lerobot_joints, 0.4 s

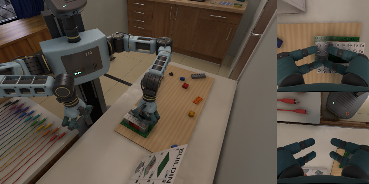R joints 125 43 -114 121 -68 79 130, 385 -133 876, 0 0 -100, -50 86 0, 32, tips 19 -24 109, 19 24 109, -19 24 109, -19 -24 109. L joints 93 46 -92 100 -86 73 -102, 517 129 828, 14 -24 -96, -91 -42 -3, 20, tips 19 17 109, 19 -19 110, -19 -9 106, -19 9 106. Torso joints 542. Base. Camera 870 -124 1451, -61 38 -69, 54 84 -2
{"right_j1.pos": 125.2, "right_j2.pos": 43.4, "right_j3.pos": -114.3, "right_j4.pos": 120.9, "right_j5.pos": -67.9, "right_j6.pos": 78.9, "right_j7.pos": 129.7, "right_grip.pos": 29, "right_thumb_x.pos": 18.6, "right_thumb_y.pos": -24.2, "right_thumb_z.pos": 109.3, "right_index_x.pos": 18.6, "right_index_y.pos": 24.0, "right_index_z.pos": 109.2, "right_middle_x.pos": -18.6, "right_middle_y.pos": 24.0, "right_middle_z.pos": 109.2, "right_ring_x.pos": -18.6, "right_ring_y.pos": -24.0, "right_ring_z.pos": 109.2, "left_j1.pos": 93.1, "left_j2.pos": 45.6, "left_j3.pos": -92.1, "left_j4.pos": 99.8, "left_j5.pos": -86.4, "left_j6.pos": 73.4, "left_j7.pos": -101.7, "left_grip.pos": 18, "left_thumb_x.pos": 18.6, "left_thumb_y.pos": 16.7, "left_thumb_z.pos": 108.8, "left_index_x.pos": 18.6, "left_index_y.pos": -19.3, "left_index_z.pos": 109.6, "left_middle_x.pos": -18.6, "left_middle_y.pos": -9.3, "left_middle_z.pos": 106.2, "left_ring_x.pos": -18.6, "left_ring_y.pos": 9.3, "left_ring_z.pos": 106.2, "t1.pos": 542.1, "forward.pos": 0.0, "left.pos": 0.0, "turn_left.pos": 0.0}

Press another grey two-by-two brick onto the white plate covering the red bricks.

{"right_j1.pos": 125.1, "right_j2.pos": 43.3, "right_j3.pos": -114.3, "right_j4.pos": 120.5, "right_j5.pos": -67.9, "right_j6.pos": 78.9, "right_j7.pos": 129.4, "right_grip.pos": 29, "right_thumb_x.pos": 18.6, "right_thumb_y.pos": -24.4, "right_thumb_z.pos": 109.3, "right_index_x.pos": 18.6, "right_index_y.pos": 24.3, "right_index_z.pos": 109.3, "right_middle_x.pos": -18.6, "right_middle_y.pos": 24.3, "right_middle_z.pos": 109.3, "right_ring_x.pos": -18.6, "right_ring_y.pos": -24.3, "right_ring_z.pos": 109.3, "left_j1.pos": 91.7, "left_j2.pos": 44.9, "left_j3.pos": -92.9, "left_j4.pos": 99.1, "left_j5.pos": -87.5, "left_j6.pos": 72.0, "left_j7.pos": -101.8, "left_grip.pos": 4, "left_thumb_x.pos": 18.6, "left_thumb_y.pos": 10.6, "left_thumb_z.pos": 105.6, "left_index_x.pos": 18.6, "left_index_y.pos": -7.4, "left_index_z.pos": 103.1, "left_middle_x.pos": -18.6, "left_middle_y.pos": -6.3, "left_middle_z.pos": 104.1, "left_ring_x.pos": -18.6, "left_ring_y.pos": 6.3, "left_ring_z.pos": 104.2, "t1.pos": 541.7, "forward.pos": 0.0, "left.pos": 0.0, "turn_left.pos": 0.0}
